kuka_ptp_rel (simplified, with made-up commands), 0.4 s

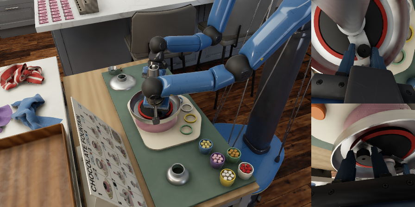R joints -11 10 94 16 -82 -35, 560 -60 117, 31 34 -89, -73 68 0, 33. L joints -7 33 60 25 -105 -112, 566 64 117, -25 -38 -89, -84 54 1, 33. Torso joints 687. Base. Camera 846 814 835, -25 -72 -64, -93 36 -3

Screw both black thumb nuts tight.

R: PTP_REL {A1 4.37, A2 12.34, A3 -17.85, A4 10.27, A5 -14.85, A6 -47.00}
L: PTP_REL {A1 0.11, A2 -14.86, A3 23.35, A4 -0.56, A5 12.84, A6 44.29}
